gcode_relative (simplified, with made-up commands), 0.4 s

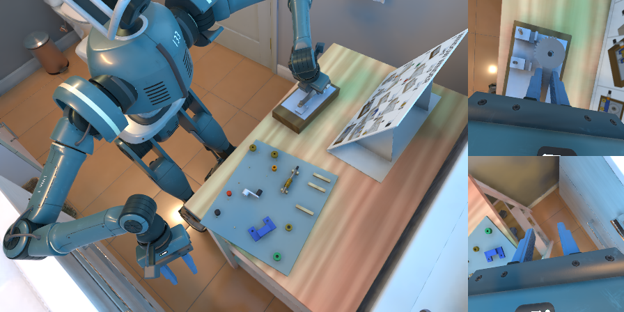R 434 -380 159, 41 -19 -89, -49 -87 -4, 41. L 414 337 86, 7 42 -90, 98 -17 0, 16. Base. Camera 676 -365 894, -37 36 -86, 82 57 -12

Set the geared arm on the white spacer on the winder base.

T2 G91 G1 X-0.1 Y0.6 Z-9.2 A-0.4 B-0.3 C0.0 S0.4
